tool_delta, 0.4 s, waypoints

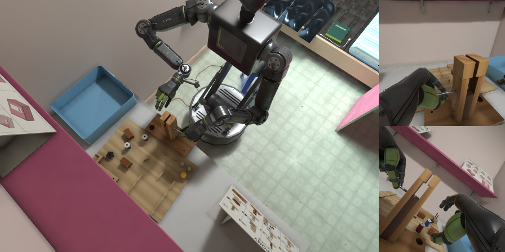R -129 1102 532, -44 65 -63, -37 -76 -53, 66, tips 15 6 125, 24 87 126, 6 88 126, -10 40 66, -21 39 60. L -32 1099 391, -62 77 17, 51 24 82, 0, tips 15 -37 124, 16 -56 125, 7 -44 65, -10 -42 58, -22 -41 52. Base. Camera 1261, 1 93 36, 100 -1 0

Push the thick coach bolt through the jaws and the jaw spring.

R500500500500500500500t500500500m500501500r500500500l500500500 L505500504t501493498i501507498m500500500r500500500l501501501 B500500500
